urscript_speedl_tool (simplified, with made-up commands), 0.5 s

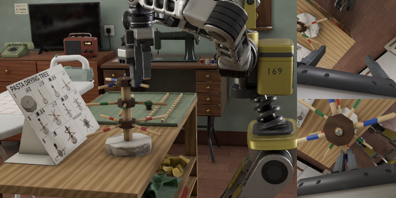R -53 343 1614, 0 100 0, 76 0 65, 9. L -26 256 1383, 0 100 0, 20 0 -98, 110. Base. Camera 1391, -1 24 97, 100 4 0

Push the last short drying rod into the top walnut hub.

right: speedl(in_tool([0.021, -0.001, 0.000, 0.00, 0.00, 0.00]), a=5)
right: rq_move(255)
left: speedl(in_tool([0.000, 0.000, 0.000, 0.00, 0.00, 0.00]), a=5)
left: rq_move(0)
set_base([0.000, 0.000, 0.000])
